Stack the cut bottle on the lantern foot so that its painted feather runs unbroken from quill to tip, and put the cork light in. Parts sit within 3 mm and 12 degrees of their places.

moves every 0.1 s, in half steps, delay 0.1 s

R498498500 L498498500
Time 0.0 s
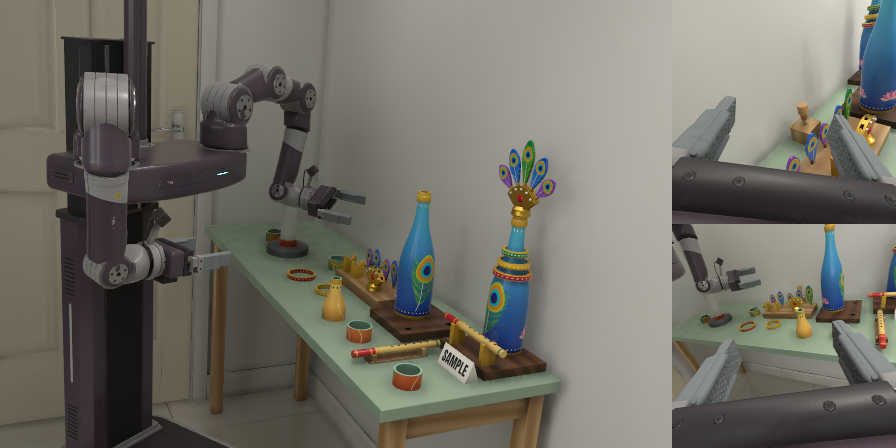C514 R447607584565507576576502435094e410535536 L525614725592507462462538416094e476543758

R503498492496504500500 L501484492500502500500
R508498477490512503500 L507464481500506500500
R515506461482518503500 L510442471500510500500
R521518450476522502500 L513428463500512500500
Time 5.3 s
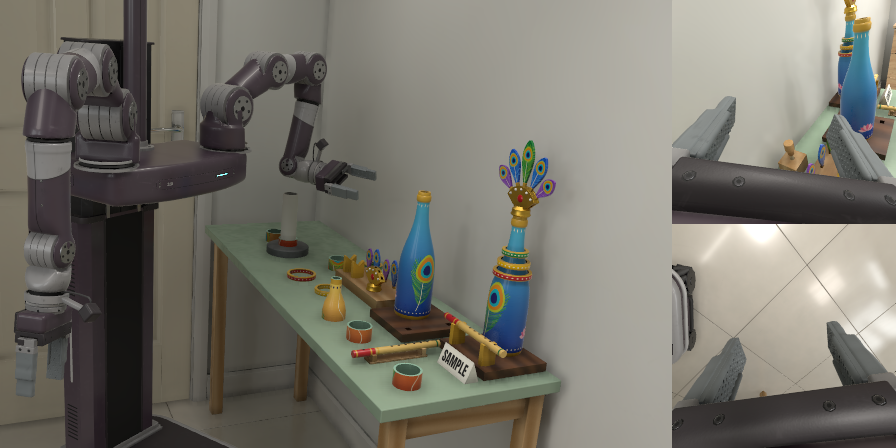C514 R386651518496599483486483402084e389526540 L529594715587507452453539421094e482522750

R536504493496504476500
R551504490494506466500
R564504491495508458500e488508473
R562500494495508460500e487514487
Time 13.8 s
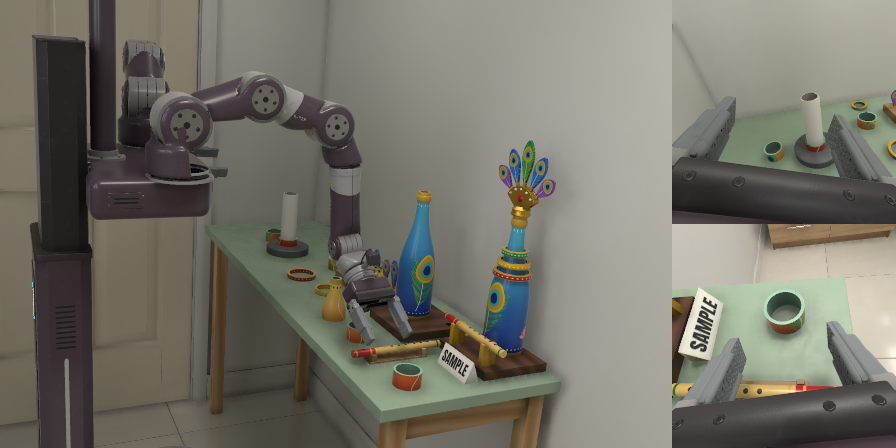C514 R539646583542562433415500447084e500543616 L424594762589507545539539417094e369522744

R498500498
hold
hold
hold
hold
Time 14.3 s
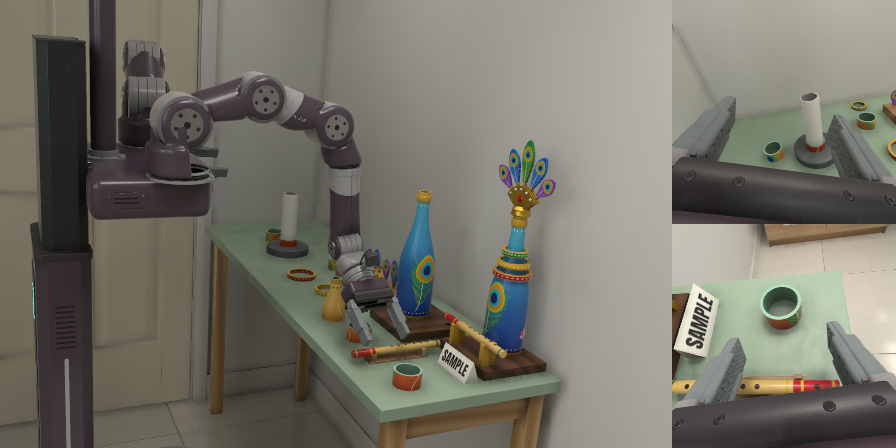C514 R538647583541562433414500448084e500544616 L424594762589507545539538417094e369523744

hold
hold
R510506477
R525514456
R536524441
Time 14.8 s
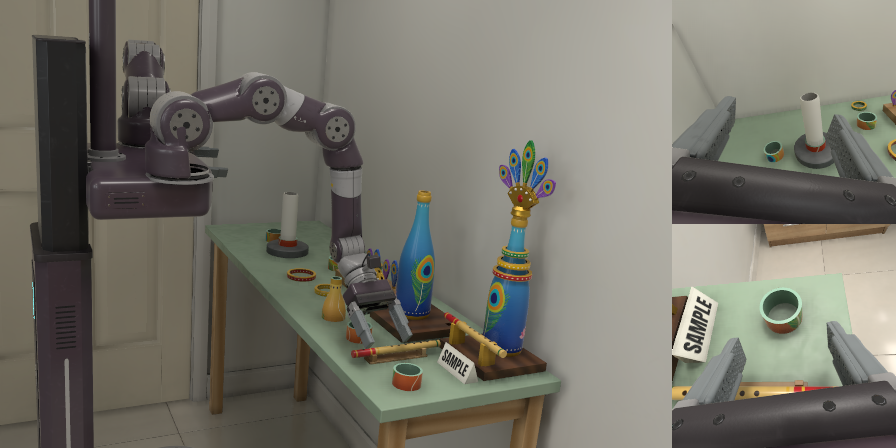C514 R540648580540562433414500448084e500544615 L424594762589507545539538417094e369523744

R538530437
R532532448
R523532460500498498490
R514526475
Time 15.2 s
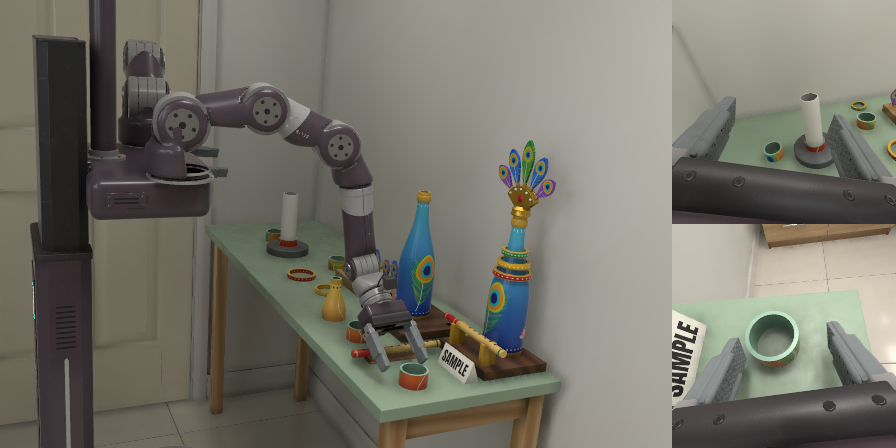C514 R548654568540562433414500449084e504552604 L425594762589507545539539417094e369523744

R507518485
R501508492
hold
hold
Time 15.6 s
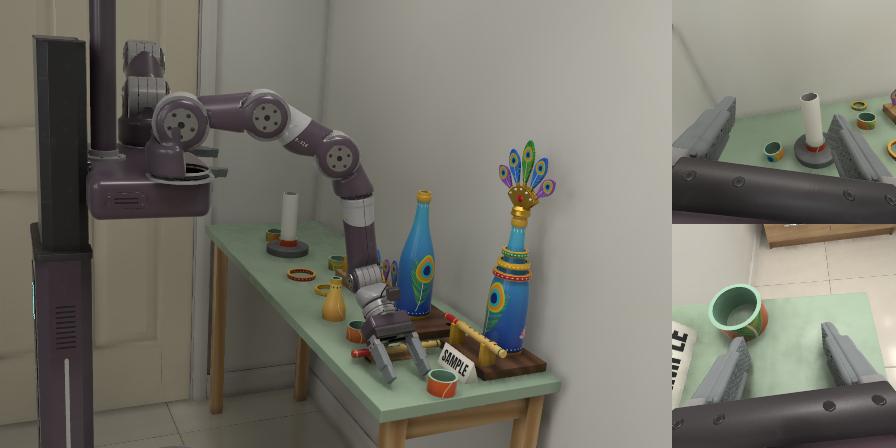C514 R549658565541562433415500448074e504557601 L425594762589507545539539417094e369523744

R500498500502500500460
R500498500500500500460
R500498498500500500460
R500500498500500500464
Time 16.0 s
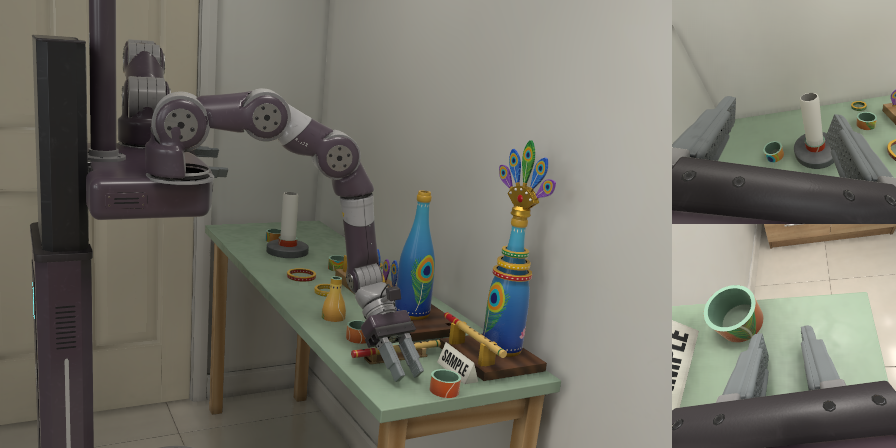C514 R549658566541562433415500448034e504556601 L425594762589507545539539417094e369523744

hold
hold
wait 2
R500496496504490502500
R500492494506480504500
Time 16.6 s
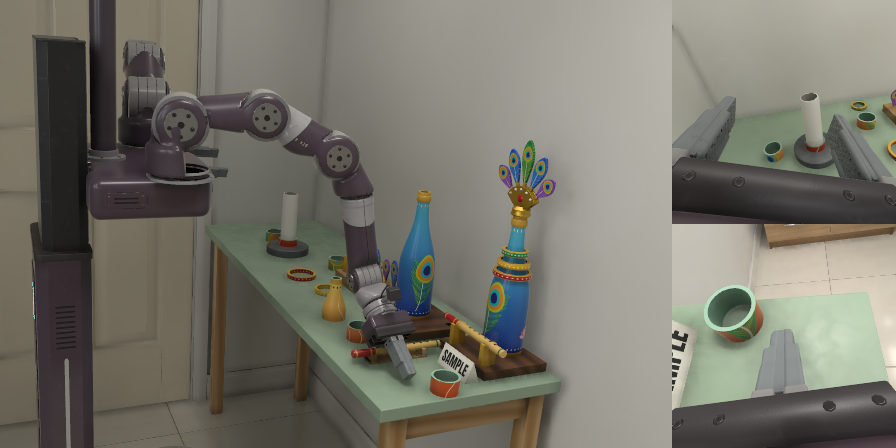C514 R549658566541562433415500448000e504557601 L425594762589507545539539417094e369523744

R497492492509472507500
R498494494513468511510
R498494494515468513507e489464453 Le502500500
R498492494515468515519
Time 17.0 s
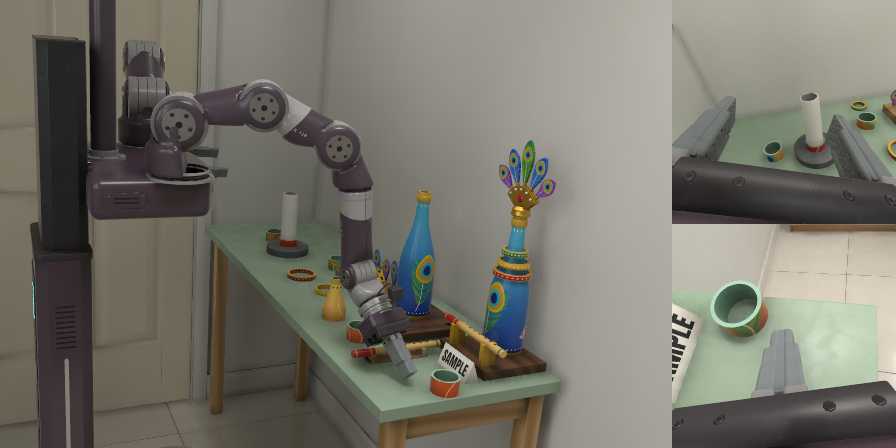C514 R550656565549568446426500432002e505550595 L424594762589507545539539417094e369523744

R496492494513468517500e484466451
R493492492513468517524
R495490492513468515500
R496492494511468515518e481476457
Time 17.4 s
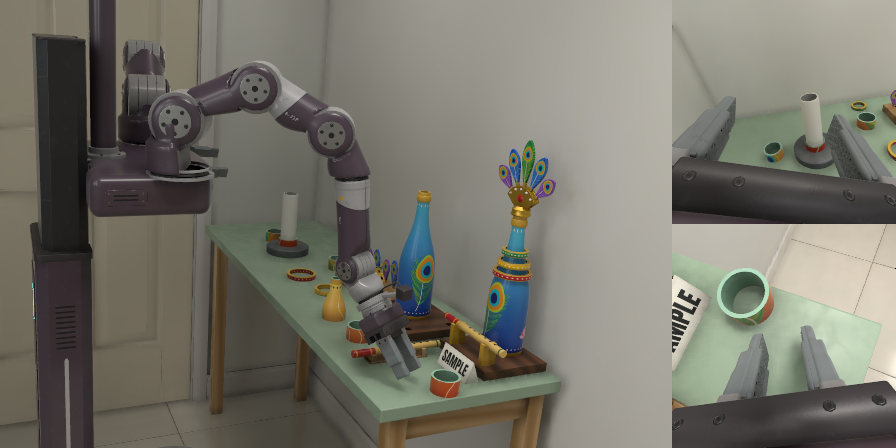C514 R549655564551579466445499416039e501543585 L425594762589507545539539417094e369523744

R496490494507466514500e469482462
R495490492505466512500e450496470 Le500498500
R497492492502478506500
R498496496502492502500
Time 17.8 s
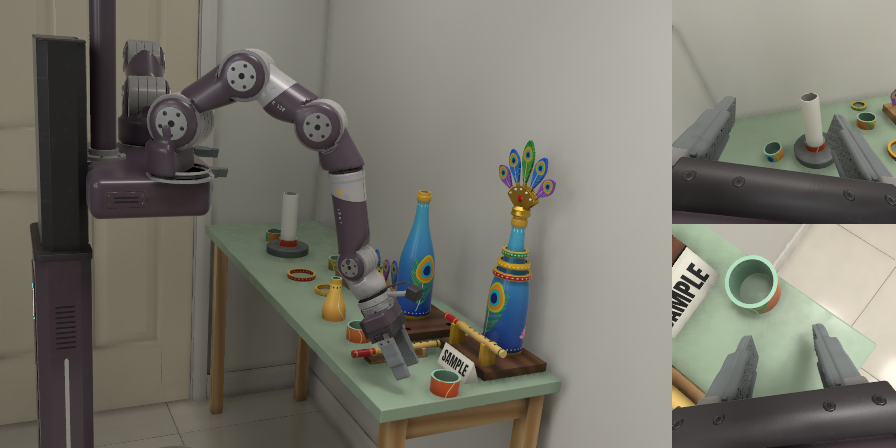C514 R548653563549585483468500405057e495540577 L425594762589507545539539417094e369523744

hold
hold
hold
hold
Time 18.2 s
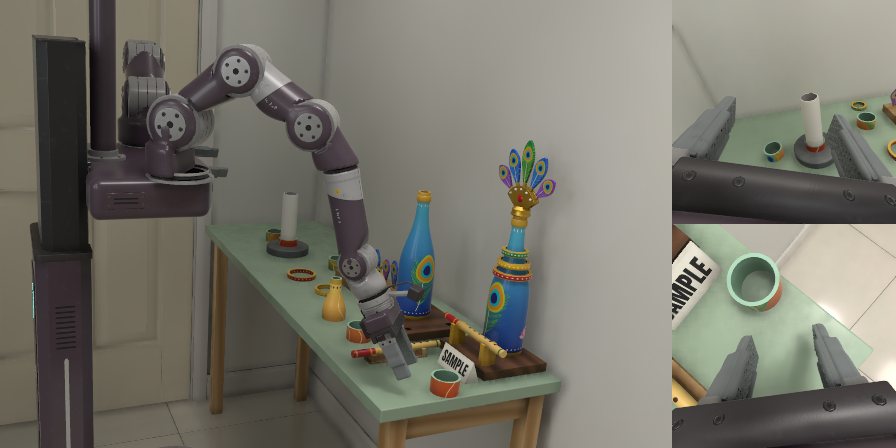C514 R548653562549586485471500404057e493540576 L425594762589507545539539417094e369523744

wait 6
R500498498
hold
hold
hold
R500498500500500500520e379570521
R498494498500488500500e375568513
R499474514510468495518
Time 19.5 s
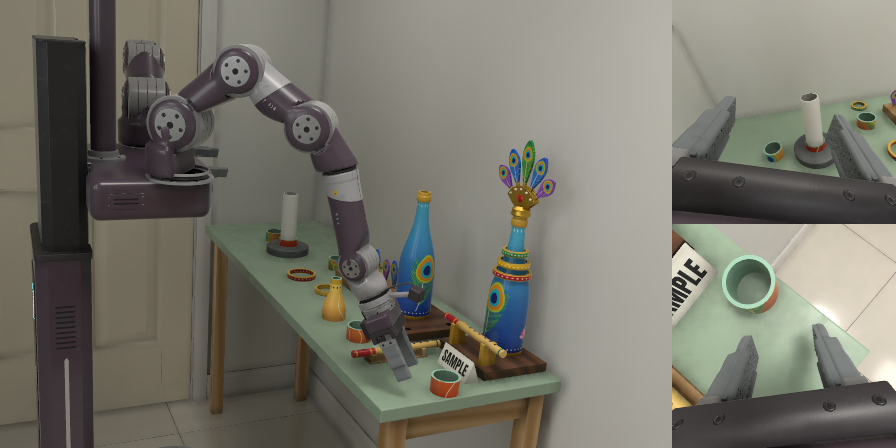C514 R548655559547586481469496405065e490543576 L425594762589507545539539417094e369523744

R512460523513456483500e425510489
R515468513506460475500e463500483
R520476499500464468500e478500477
R517480487497470462500e484506475
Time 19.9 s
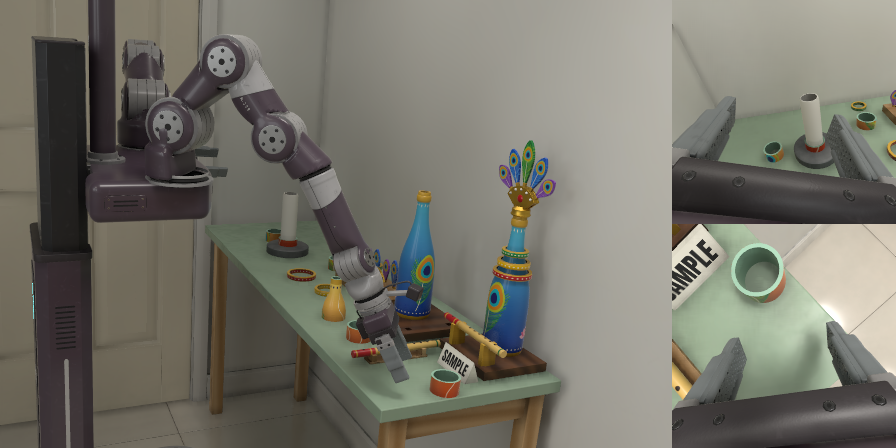C514 R546652562551586494487501401083e477546575 L424594762589507545539539417094e369522744

R507484487498476466500e492506473
R502488494502476470500e498508470
R500488496504478472500e504510466
R500490498504480478500e506510468
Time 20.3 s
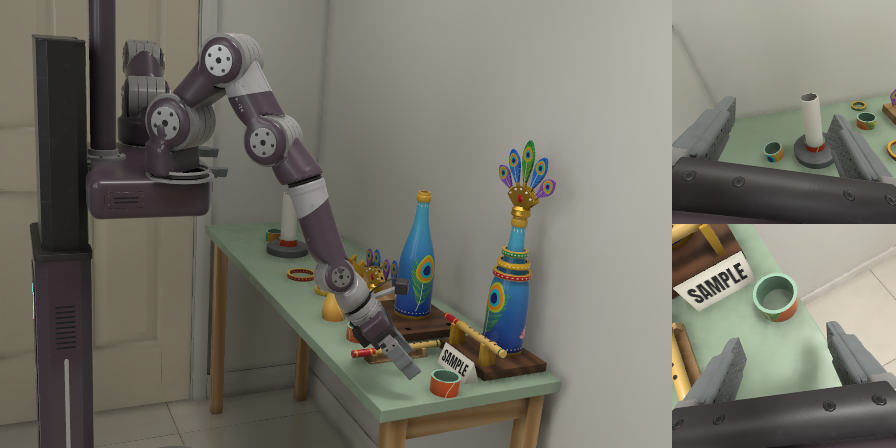C514 R549648560571570506508500400083e476547569 L424594762589507545539539417094e369523744

R500490498503484484500e508506473
hold
hold
hold
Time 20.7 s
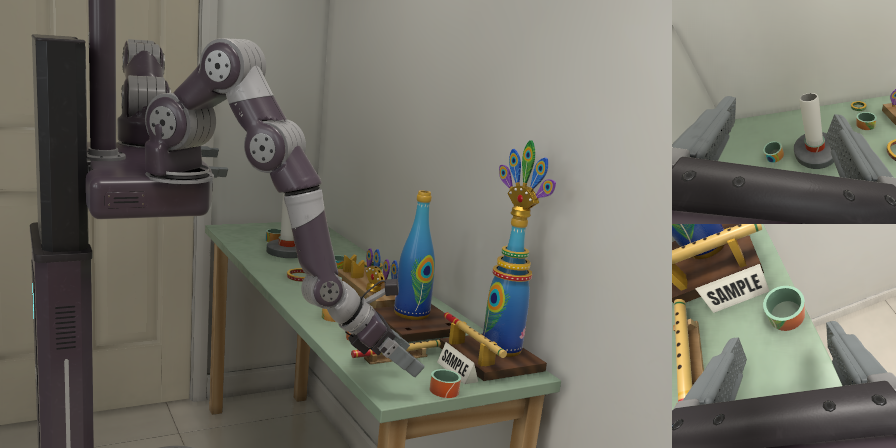C514 R549646560578561515519500402083e477549564 L425594762589507545539539417094e369523745

hold
R522506502
R549516507
R565524509
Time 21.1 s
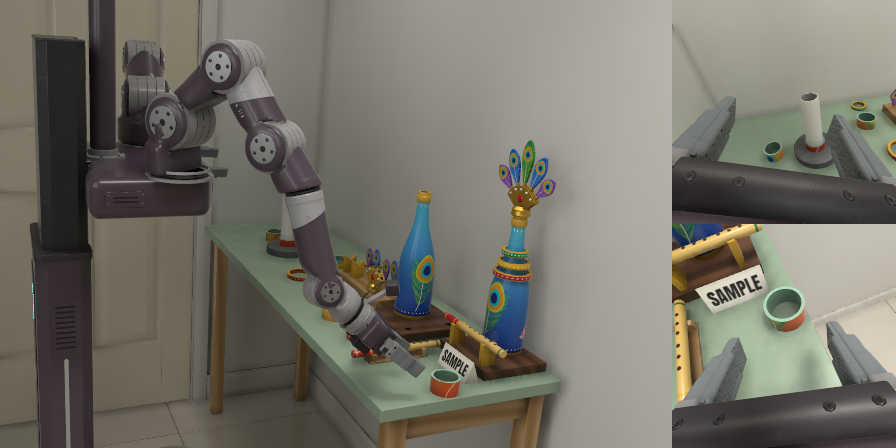C514 R550647560578561515519500402083e478550564 L424594762589507545539539417094e369523745

R571530511
R559532512
R543532509500500500490
R526524504
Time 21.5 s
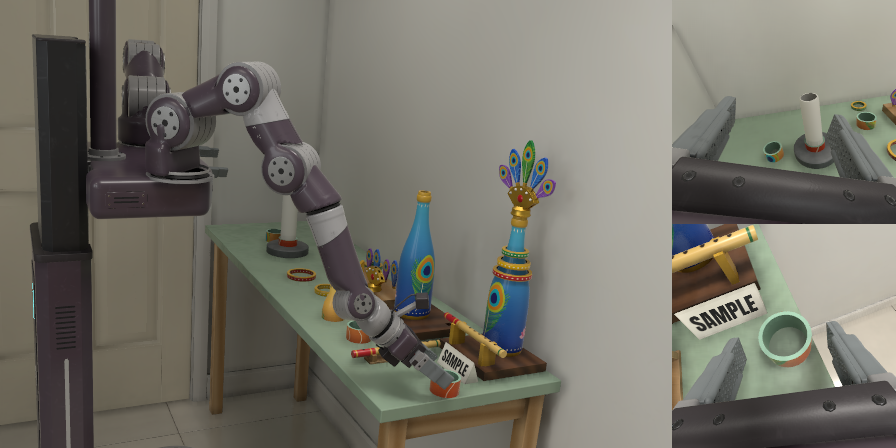C514 R565653562577561516519500402083e485560566 L425594762589507545539539417094e369523744

R514516501
hold
R500500500
hold
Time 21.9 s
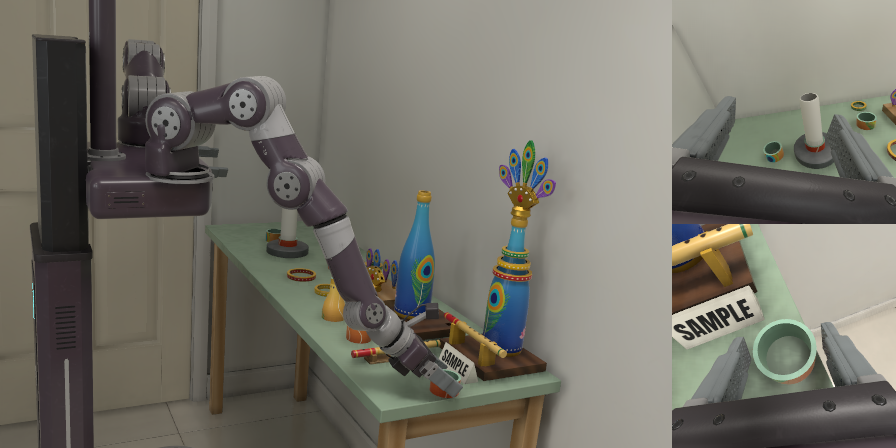C514 R569657563577561516519500402073e487565567 L425594762589507545539539417094e369523744

R500500500500500500460
R500500498500500500460
R498498498500500500460
R498500498500500500490
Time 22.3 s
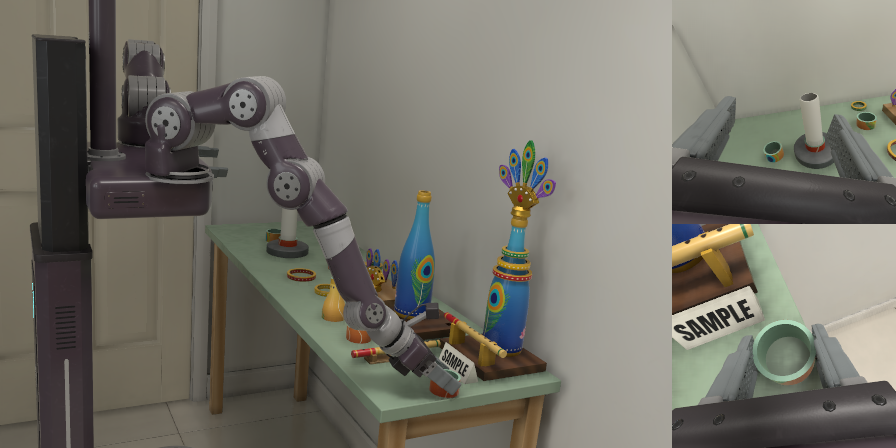C514 R569657563578561516519500402056e487565567 L425594762589507545539539417094e369523745

R500498500500500498490
R500498500500500500490
hold
hold
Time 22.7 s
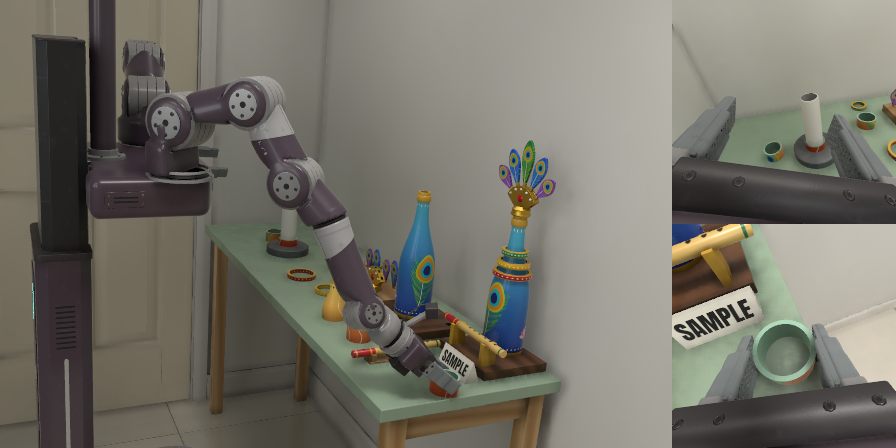C514 R569657563578561515519500402056e487565567 L425594762589507545539539417094e369523745

R498498498
hold
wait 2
R495474510500496498500 L507506487492502505500e508488493
R490448525500492498500 L516514473483504511500e519478487
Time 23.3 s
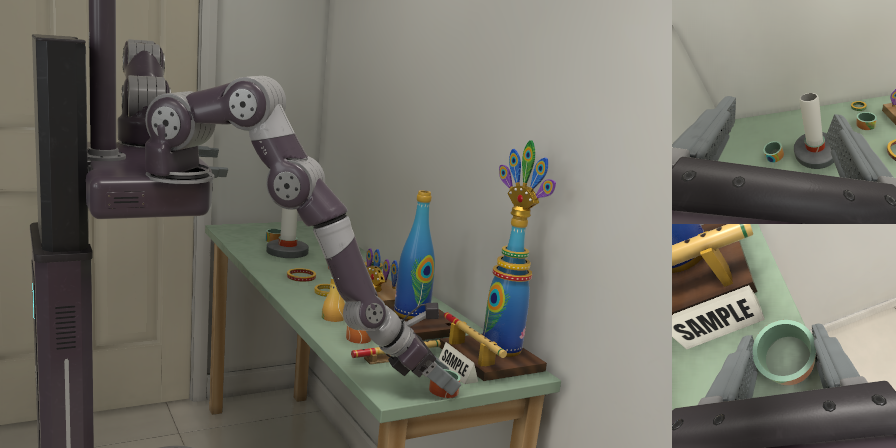C514 R569657563577561516520500402056e487565567 L425594761589508545539538416094e369523745

R480440552500486500500 L521520462475506518500
R468444579500478500500 L525522458471506520500
R461448595500474500500 L529524456470504522500
R461452599502474500500 L529524454470504524500
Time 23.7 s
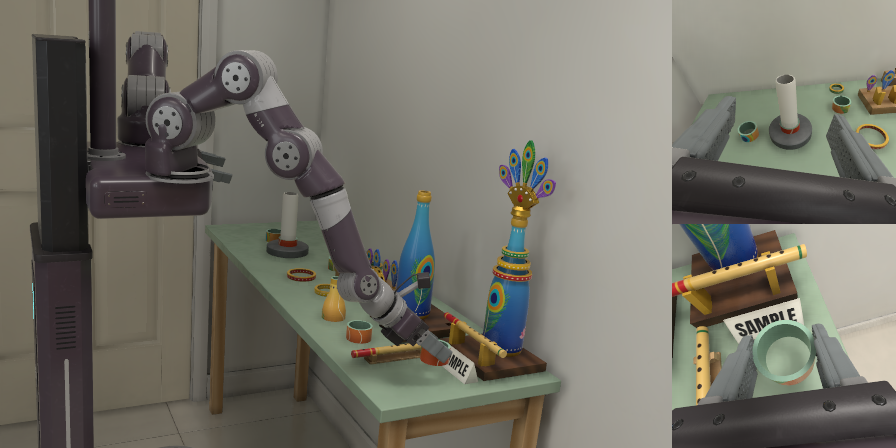C514 R562643579575561526533499406056e484549573 L431599752588530538531524408094e377515742

R461454597502472500500 L527524452470504526500
R459456597502472500500 L527524452472502526500
R457456599502472502500 L527524452472500526500
R457456599502472502500 L525524452474500526500
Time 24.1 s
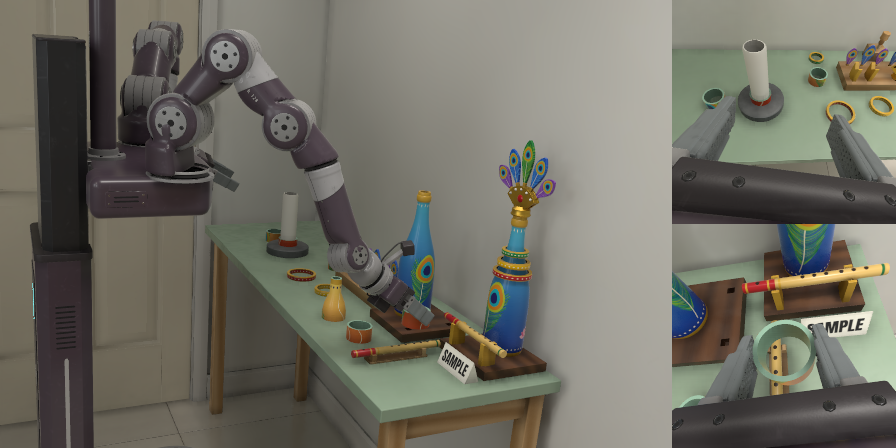C514 R555635597569561538548499412056e482541579 L437605743581551529527511404094e386509741

R457456599502472500500 L519518459478500524500
R457456599502474500500 L514514467483498519500
R457456597502474500500 L507506481491500511500
R455456597502472500500e509450541 L502500494e508494493
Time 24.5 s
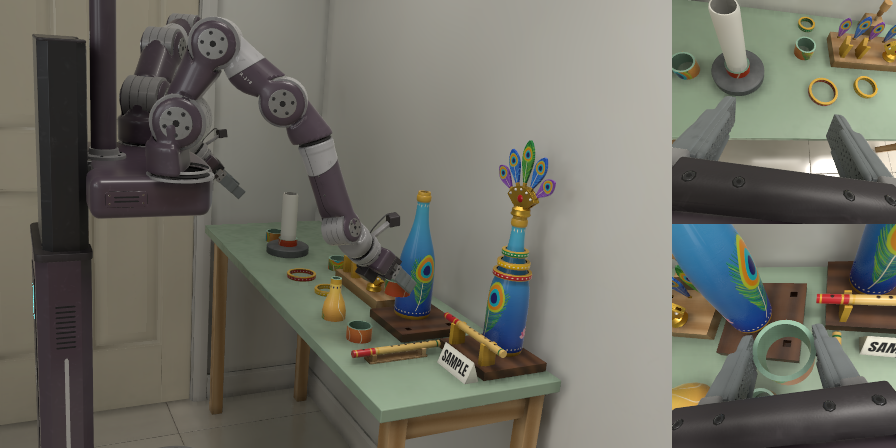C514 R546626619561561550564499423056e478531587 L441609736572566521528500404094e400504738

R455458597500472500500
R457458597500472500500
R455462597502474500500
R453462600502474500500
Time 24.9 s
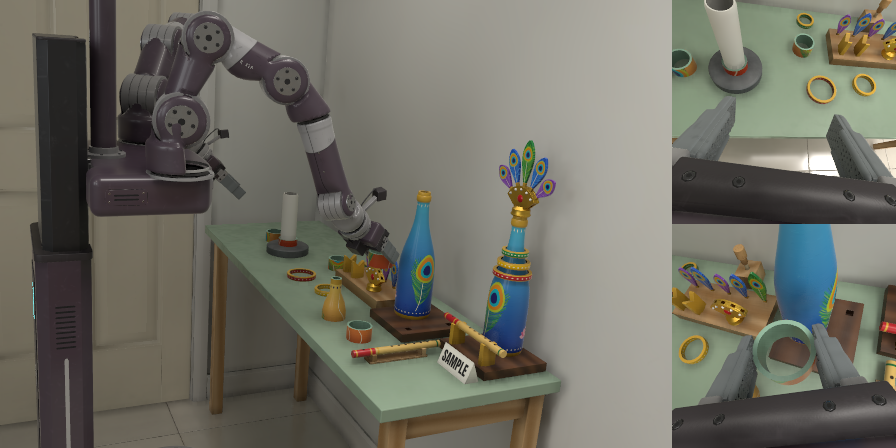C514 R537617640550562560577499437056e477521596 L441609736571567520527500404094e401503737

R453466600502472500500
R453470600502472500500
R453476602502474502500
R453480602500474502500
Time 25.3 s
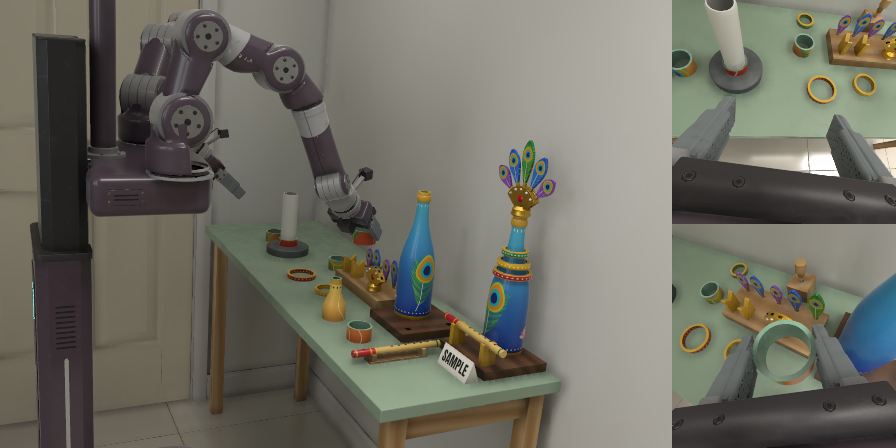C514 R527611662538561569588499452056e473517605 L441609736571567520527500404094e401503737

R453484602500472500500
R451486602502472500500
R451490600502474500500
R453492598502474500500
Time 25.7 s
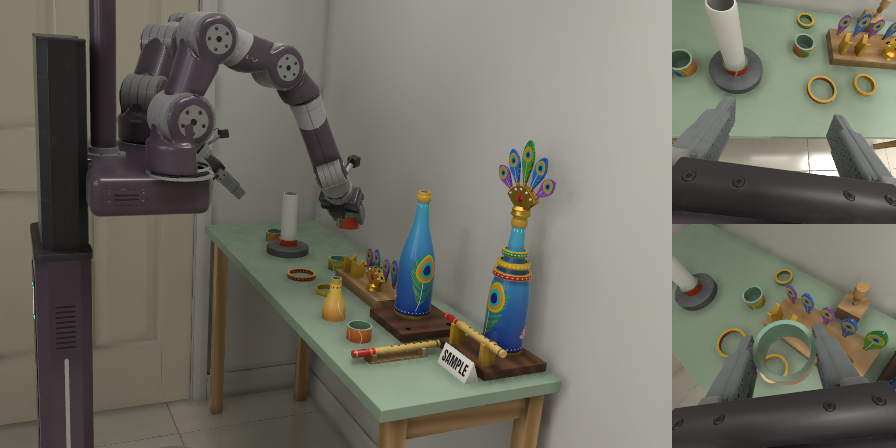C514 R517608685524562575595500470056e472516616 L441609736571567520527500404094e401503737

R458494583502478500500
R466496563500484500500
R480498533500490500500
hold
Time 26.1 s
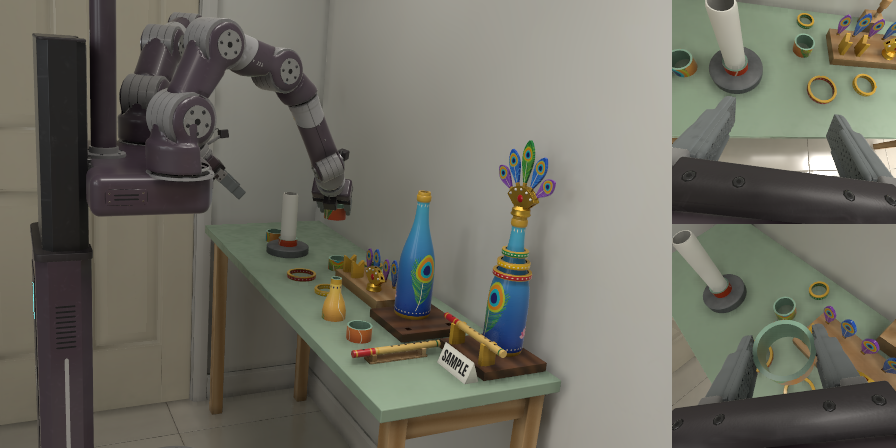C514 R509608701513562577599500484056e471518625 L441609736571567520527500404094e401503737

hold
hold
hold
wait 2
L498496496
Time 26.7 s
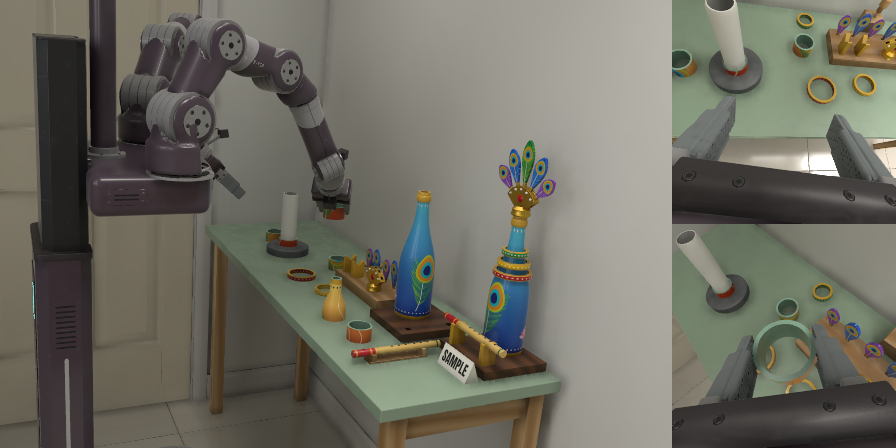C514 R509608702512562578599500485056e471519626 L441609736572567520527500404094e401503737

hold
hold
hold
B500502501
B500509501
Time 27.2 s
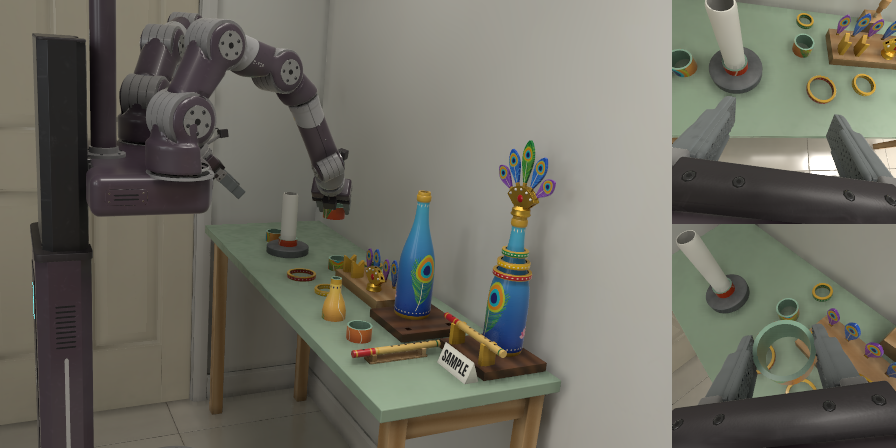C514 R509608702512562578599500485056e471519626 L441609735572567520527500404094e401502737

B500520500
B500530500
B500539500
B500547500
